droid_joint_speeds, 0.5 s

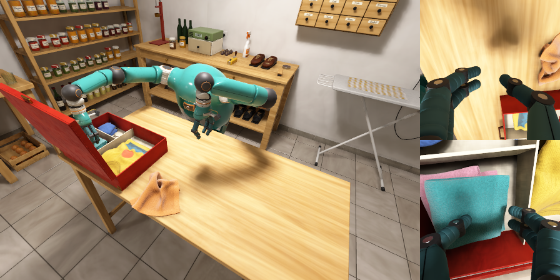R joints 129 50 -88 44 109 -88 -65, 706 -207 78, 8 13 -99, 4 99 13, 56, tips 0 -37 145, 12 36 146, -12 36 146. L joints 138 87 -78 100 -66 107 36, 482 296 191, -1 -1 -100, 98 -17 -1, 28, tips 0 23 145, 12 -22 147, -12 -22 147. Torso joints 326. Base. Camera 1071 651 714, -69 -37 -63, -51 86 5

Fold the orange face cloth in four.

[0.02, -0.04, 0.00, 0.00, -0.02, -0.01, 0.04, 0.56, 0.000, 0.000, 0.000, 0.000, 0.000, 0.000, 0.000, 0.000, 0.000, 0.00, 0.00, 0.00, 0.00, 0.00, 0.00, 0.00, 0.78, 0.000, 0.000, 0.000, 0.000, 0.000, 0.000, 0.000, 0.000, 0.000, 0.000, 0.000, 0.000, 0.000]
